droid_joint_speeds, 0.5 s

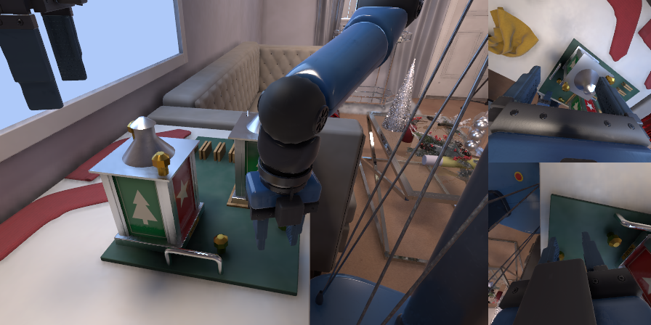R joints -48 15 64 -5 -83 -48, 371 82 846, 1 -11 -99, 99 12 0, 42. L joints -14 37 73 1 -108 -155, 630 73 1096, 3 -2 -100, 18 -98 3, 94. Torso joints 845. Base. Camera 439 402 1179, -5 -86 -51, -100 6 0

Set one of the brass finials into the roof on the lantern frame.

[-0.03, -0.04, 0.00, -0.19, -0.35, 0.49, 0.56, 0.00, 0.00, -0.01, 0.00, 0.00, 0.00, 0.00, 0.000, 0.000, 0.000, 0.000]
